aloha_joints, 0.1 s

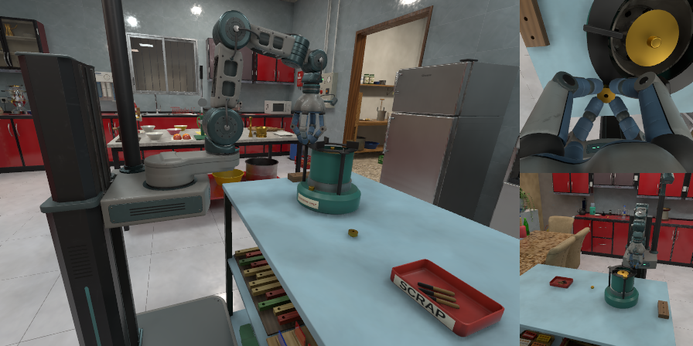R joints -6 5 -1 109 -1 71 140, 542 28 235, 0 0 -100, -74 -67 0, 20, tips 0 -20 157, 19 0 157, 0 19 156, -20 0 156. Torso joints 578. Base. Camera 72 -758 374, 33 90 -29, 94 -34 2
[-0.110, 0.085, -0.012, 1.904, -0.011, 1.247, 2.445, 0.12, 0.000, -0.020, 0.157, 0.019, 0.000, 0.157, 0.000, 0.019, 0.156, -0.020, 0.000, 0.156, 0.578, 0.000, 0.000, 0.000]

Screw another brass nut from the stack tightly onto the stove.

[-0.111, 0.087, -0.014, 1.903, -0.012, 1.250, 2.456, 0.10, 0.000, -0.021, 0.157, 0.020, 0.000, 0.157, 0.000, 0.020, 0.156, -0.021, 0.000, 0.156, 0.578, 0.000, 0.000, 0.000]
